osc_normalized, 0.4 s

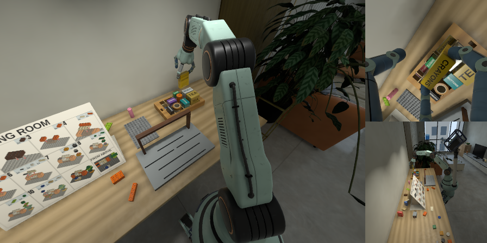R 628 -265 1149, 36 1 -93, -93 -9 -36, 76, tips 0 -44 146, 41 22 146, -41 22 146. Base. Head -36 49. Camera 35 163 1529, 53 -39 -75, -59 -80 0

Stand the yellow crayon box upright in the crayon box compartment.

[0.052, -0.089, -0.031, 0.008, -0.005, -0.152, 0.14, 0.000, 0.000, 0.000, 0.000, 0.000, 0.000, 0.000, 0.000, 0.000, 0.000, 0.000, 0.000, 0.000, 0.000]
